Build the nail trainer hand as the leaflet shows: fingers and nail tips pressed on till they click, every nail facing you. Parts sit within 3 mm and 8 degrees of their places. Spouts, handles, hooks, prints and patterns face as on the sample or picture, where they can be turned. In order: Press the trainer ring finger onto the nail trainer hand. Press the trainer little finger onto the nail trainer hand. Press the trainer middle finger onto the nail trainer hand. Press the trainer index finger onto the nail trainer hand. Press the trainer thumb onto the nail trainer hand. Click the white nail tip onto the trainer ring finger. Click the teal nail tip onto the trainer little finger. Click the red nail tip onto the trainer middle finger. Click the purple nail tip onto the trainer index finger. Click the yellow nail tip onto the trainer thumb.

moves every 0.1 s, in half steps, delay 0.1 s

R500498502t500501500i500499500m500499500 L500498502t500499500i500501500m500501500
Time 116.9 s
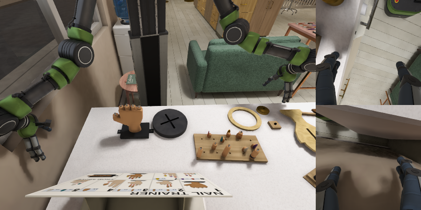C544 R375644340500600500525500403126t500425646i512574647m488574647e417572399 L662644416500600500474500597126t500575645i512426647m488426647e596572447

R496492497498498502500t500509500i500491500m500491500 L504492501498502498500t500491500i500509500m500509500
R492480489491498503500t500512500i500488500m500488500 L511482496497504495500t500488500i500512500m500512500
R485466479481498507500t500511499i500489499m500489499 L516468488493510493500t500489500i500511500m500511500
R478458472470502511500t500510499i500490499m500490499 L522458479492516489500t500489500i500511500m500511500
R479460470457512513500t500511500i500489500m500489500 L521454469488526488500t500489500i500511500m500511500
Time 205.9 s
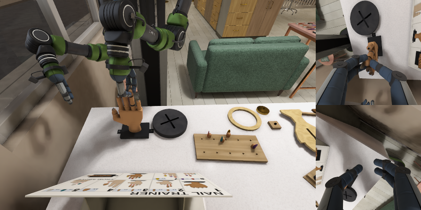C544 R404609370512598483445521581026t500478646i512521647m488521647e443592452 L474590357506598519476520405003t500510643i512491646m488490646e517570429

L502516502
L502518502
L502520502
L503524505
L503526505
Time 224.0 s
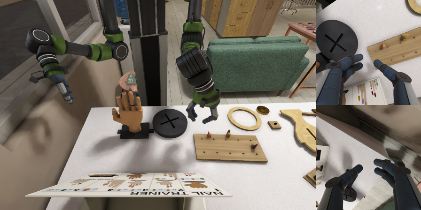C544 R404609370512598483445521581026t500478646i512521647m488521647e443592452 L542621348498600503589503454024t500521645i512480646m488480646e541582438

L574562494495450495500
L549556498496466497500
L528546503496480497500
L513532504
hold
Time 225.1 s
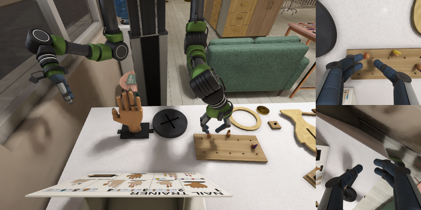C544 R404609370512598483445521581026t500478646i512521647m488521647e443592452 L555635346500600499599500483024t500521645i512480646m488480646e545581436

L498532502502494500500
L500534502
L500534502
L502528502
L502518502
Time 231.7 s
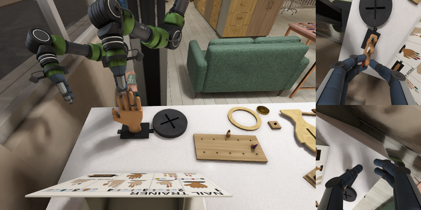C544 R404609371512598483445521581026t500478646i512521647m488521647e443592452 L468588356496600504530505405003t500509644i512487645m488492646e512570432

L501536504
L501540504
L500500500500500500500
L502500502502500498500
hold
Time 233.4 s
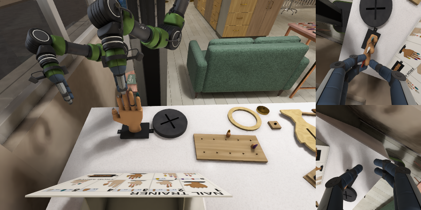C544 R404609370512598483445521581026t500478646i512521647m488521647e443592452 L468588357496600504530505405004t500510644i512487646m488491646e512570432

Lt500501500i500498500m500498500
Lt500502499i500497499m500497499
Lt500503499i500496499m500496499
Lt500507500i500494500m500491500
Lt500507502i500493501m500490501
Li500497501
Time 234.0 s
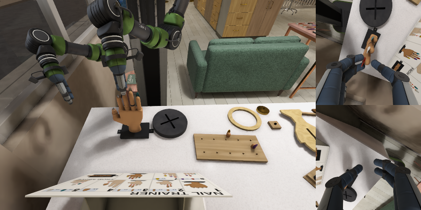C544 R404609370512598483445521581026t500478646i512521647m488521647e443592452 L468588357496600504530505405017t500516644i512480645m488484646e512570432

L502486502t500503501i500501501m500498500
L502472502
L504454501m500501500
L510446500500496500500
L534452489502486498500
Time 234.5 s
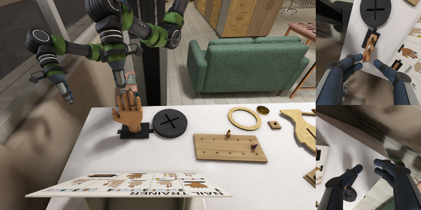C544 R404609370512598483445521581026t500478646i512521647m488521647e443592452 L468583356496600504530505405023t500520645i512480647m488480646e511569431

L562468478504474499500
L595494467506462499500
L616516460507454497500
L630536458505450497500
L638548460505450495500
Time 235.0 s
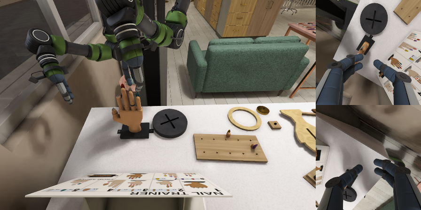C544 R404609370512598483445521581026t500478646i512521647m488521647e443592452 L484580350496600507551508414023t500520645i512480647m488480646e515567426

L642556462505450495500
L643560467503450492500
L643562469503450494500
L645564471501452494500
L647564471501452494500
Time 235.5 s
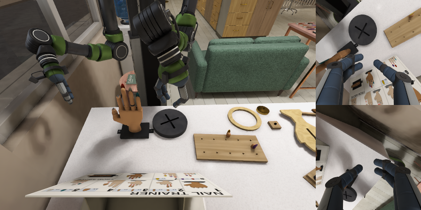C544 R404609370512598483445521581026t500478646i512521647m488521647e443592452 L513592342497600509578508438023t500520645i512480647m488480646e527570423

L646564473501454494500
L646562477501454494500
L645562479501454494500
L645562481499454494500
L645562483497454493500
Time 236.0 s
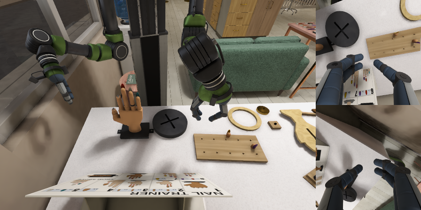C544 R404609370512598483445521581026t500478646i512521647m488521647e443592452 L543605336498600509595505468023t500521645i512480647m488480646e539570421

L646564487495456495500
L646564489495456495500
L645564493495456495500
L641564495495456495500
L630560497493460495500
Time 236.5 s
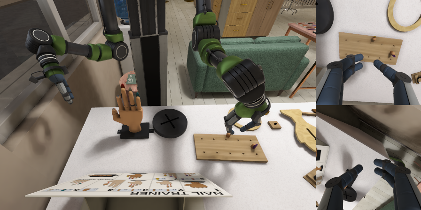C544 R404609370512598483445521581026t500478646i512521647m488521647e443592452 L573619333498600506600502500023t500521645i512480647m488480646e551568417

L615556501490464496500
L595552503492470497500
L574548504492476497500
L546542503494484497500
L524536504
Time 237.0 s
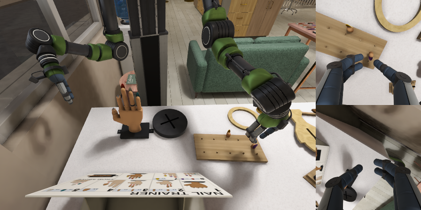C544 R404609371512598483445521581026t500478646i512521647m488521647e443592452 L595631333500600501597500523023t500521645i512480647m488480646e561563412

L510522504498496500500
hold
hold
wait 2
L498510502
L498522502
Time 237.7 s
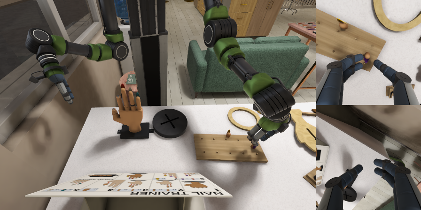C544 R404609371512598483445521581026t500478646i512521647m488521647e443592452 L597635333500600500597500526023t500521645i512480647m488480646e563561411

L498532502
L500534502
L500534502
L500530502
L500518502
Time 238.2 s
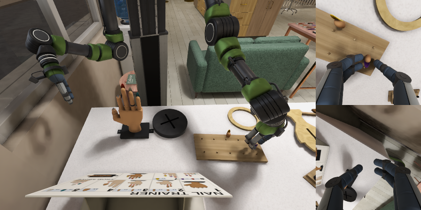C544 R404609370512598483445521581026t500478646i512521647m488521647e443592452 L596641332500600500597500526023t500521645i512480647m488480646e563558409

L499508504
hold
hold
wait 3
L501496506
hold
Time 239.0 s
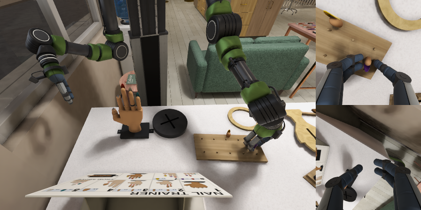C544 R404609371512598483445521581026t500478646i512521647m488521647e443592452 L596644332500600500597500526023t500521645i512480647m488480646e563556407

hold
L499498504
hold
hold
Lt500497500i500504500m500504500
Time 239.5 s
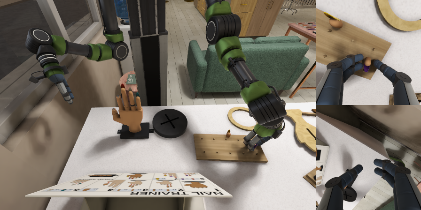C544 R404609371512598483445521581026t500478646i512521647m488521647e443592452 L596644333500600500597500526023t500521645i512480647m488480646e563556407

Lt500496500i500505500
Li500505500m500504500
Lt500496500i500505500m500505500
Lt500496500i500505500
Lt500496500i500505500m500505500
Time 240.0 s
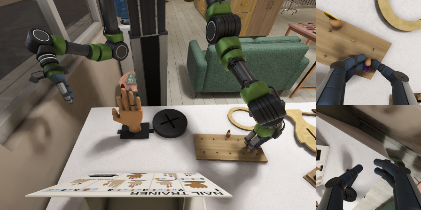C544 R404609371512598483445521581026t500478646i512521647m488521647e443592452 L596644333500600500597500526012t500516645i512486647m488486646e563556407

Lt500496500i500505500m500505500
Lt500501500i500503500m500499500
Lt500497499i500503499m500502499
Lt500494497i500504497m500505497
L501496504t500492497i500505497m500506498
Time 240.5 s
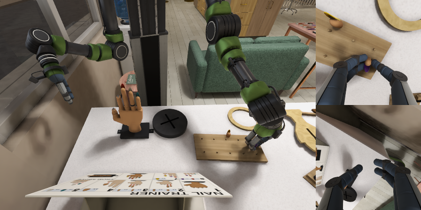C544 R404609371512598483445521581026t500478646i512521647m488521647e443592452 L596644333500600500597500526009t500514645i512490647m488487647e563556407

L502486502t500494498i500504498m500504499
L499472504
L499456504500502500500
L499446504500506500500m500505498
L500446502502522502500
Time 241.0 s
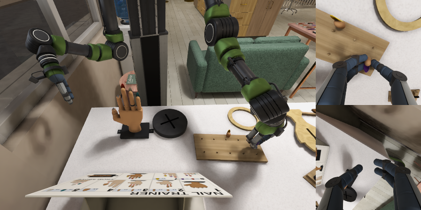C544 R404609370512598483445520581026t500478646i512521647m488521647e443592452 L596639333500600500597500525007t500513645i512490646m488488647e563559410

L498456500501538504500t500494498
L498470500501554506500i500505498
L496480499501566506500
L496488501501574506500m500505498
L494494501499580506500
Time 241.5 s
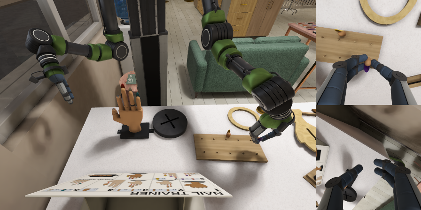C544 R404609370512598483445521581026t500478646i512521647m488521647e443592452 L596632332497600502600503493007t500513645i512490646m488488646e562566416

L493496503497582504500t500493497
L493500503496582501500
L491504505496580499500m500506498
L491508505494576497500i500506498
L491512505495568495500
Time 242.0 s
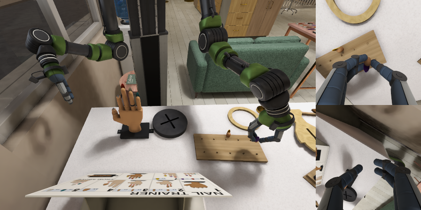C544 R404609371512598483445521581026t500478646i512521647m488521647e443592452 L594632332496600503579505439007t500513645i512490646m488488646e562573425

L493516505495560495500
L495526505497546495500
L495536505496534497500
L497542504498520500500
L499540504498510500500
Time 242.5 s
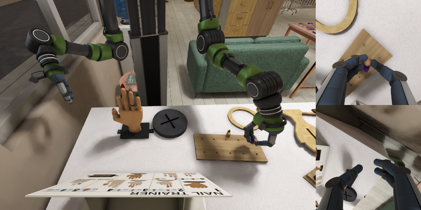C544 R404609371512598483445521581026t500478646i512521647m488521647e443592452 L593637333500600501552501415007t500513645i512490646m488488646e561577431

L500534502
L500526502
L500516502
hold
hold
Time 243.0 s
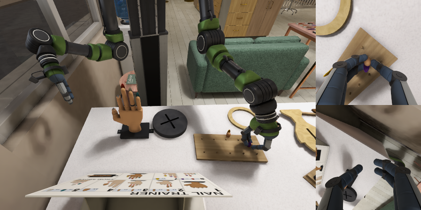C544 R404609370512598483445521581026t500478646i512521647m488521647e443592452 L593643333500600500550500413007t500513645i512490646m488488646e562577431

hold
hold
hold
hold
L500500500
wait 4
Lt500503499i500497500m500497500
hold
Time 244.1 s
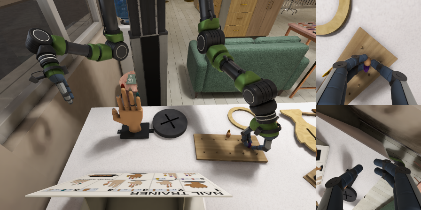C544 R404609370512598483445521581026t500478646i512521647m488521647e443592452 L593644332500600500550500413007t500513645i512490646m488488646e562577431

Lt500503499
Lt500504499i500497499m500498499
Lt500506501m500499500
Lt500506501i500497499m500501500
Li500497499
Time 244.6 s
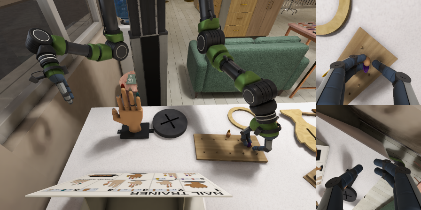C544 R404609371512598483445521581026t500478646i512521647m488521647e443592452 L593644332500600500550500413016t500518644i512486646m488485646e562577431

Li500496500m500503501
Li500495501
Li500494501m500502500
Li500494501m500500499
Lt500501501m500499500
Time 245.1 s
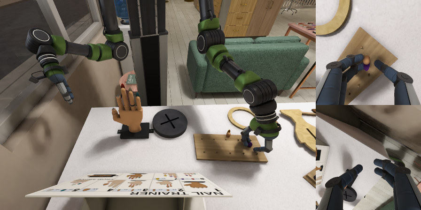C544 R404609371512598483445521581026t500478646i512521647m488521647e443592452 L593644332500600500550500413021t500522644i512480646m488487647e562577431

Lm500498500
Lt500501501
Lt500503500i500499500m500488500
Lm500489500
Lt500502500
hold
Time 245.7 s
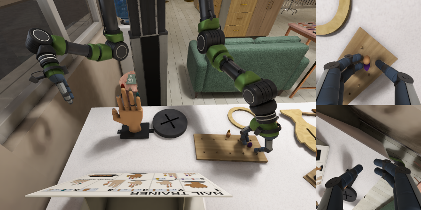C544 R404609371512598483445521581026t500478646i512521647m488521647e443592452 L593644332500600500550500413031t500525645i512476646m488479647e562577431

L500492502
L500478502
L500462502
L500446502
L502440502502490502500
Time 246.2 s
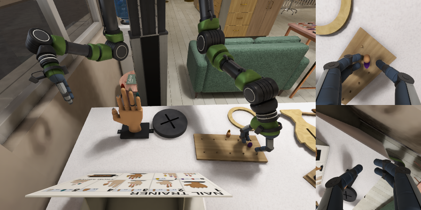C544 R404609370512598483445521581026t500478646i512521647m488521647e443592452 L592641332500600500550500413033t500526645i512476646m488475647e562577431

L504442503503474507500
L506454503504454511500
L506466503504438513500
L504478503506426513500
L504484503506418513500
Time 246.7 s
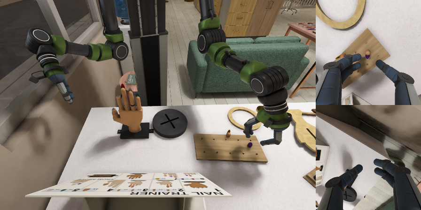C544 R404609371512598483445521581026t500478646i512521647m488521647e443592452 L593631333495600501567504426033t500526645i512476646m488475647e562576429

L504488503506412511500
L503492505505410509500
L501494504505410507500
L501496504505410505500
L501498504505412505500
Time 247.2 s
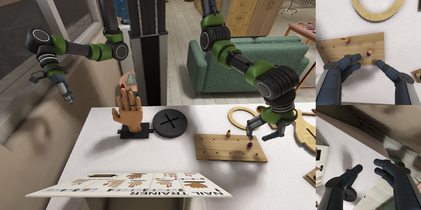C544 R404609370512598483445521581026t500478646i512521647m488521647e443592452 L593629333486599499597513478033t500526645i512476646m488475647e563570421

L501500506504412503500
L499502506504416501500
L499506508504422499500
L499512508504434499500
L499518506502444498500
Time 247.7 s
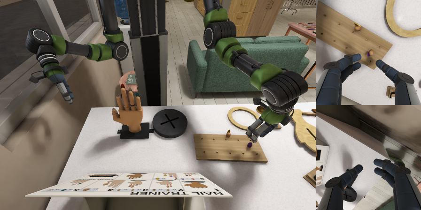C544 R404609370512598483445521581026t500478646i512521647m488521647e443592452 L593629333487599493591515539033t500526645i512476646m488475647e564564414

L499524506502460500500
L499530506500474500500
L501526506
L501516504
hold
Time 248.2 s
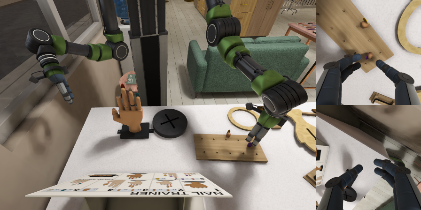C544 R404609370512598483445521581026t500478646i512521647m488521647e443592452 L593635334490599491576514563033t500526645i512476646m488475647e565560411

hold
hold
L500510502t500496500i500503500m500504500
L500520502502500500500t500495500i500504500m500505500
L500530502t500498500i500501500m500501500
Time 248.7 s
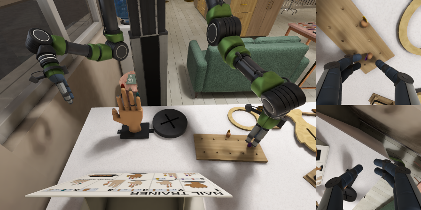C544 R404609371512598483445521581026t500478646i512521647m488521647e443592452 L593636334490599491576514563030t500524645i512477646m488477647e566559410

L500532502t500497499i500502499m500503499
L500532502t500499500i500502500m500501500
L499528504t500497500m500502500
L499516504t500495498i500503499m500504499
Lt500500501i500501500m500501500
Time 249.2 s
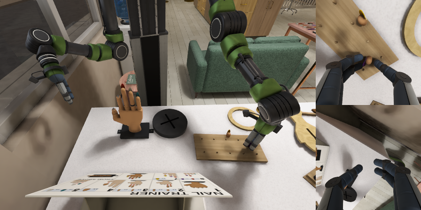C544 R404609370512598483445521581026t500478646i512521647m488521647e443592452 L593643334489599492576513564023t500520645i512480646m488480646e567553406

L499500504t500502501i500500501m500499501
hold
Lm500499500
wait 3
L499496506
hold
hold
